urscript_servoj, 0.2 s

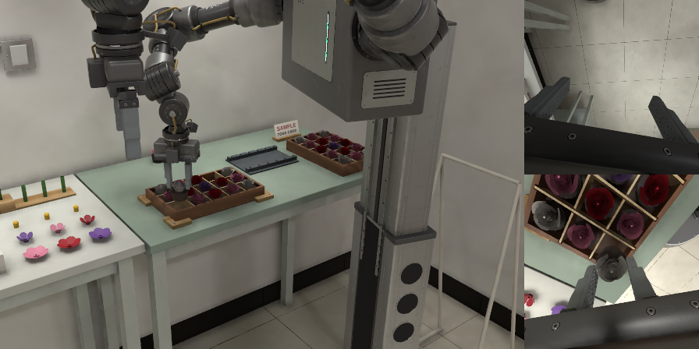R joints 71 41 -106 117 -70 -25 101, 382 -266 101, -1 0 -100, -88 47 0, 41. L joints 129 30 -128 93 -72 32 146, 555 304 453, 0 0 -100, 0 100 0, 110. Torso joints 935. Base. Camera 628 1109 738, -30 -86 -40, -95 33 1
servoj([1.2476, 0.7168, -1.8573, 2.0342, -1.2212, -0.4319, 1.7637]) # right
rq_move(161) # right
servoj([2.2547, 0.5263, -2.2359, 1.6213, -1.2639, 0.5635, 2.5558]) # left
rq_move(0) # left
set_torso([0.935])
set_base([0.000, 0.000, 0.0000])

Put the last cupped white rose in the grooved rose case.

servoj([1.1778, 0.7038, -1.8638, 1.9495, -1.1546, -0.4719, 1.6774]) # right
rq_move(167) # right
set_base([0.000, 0.000, -0.0002])
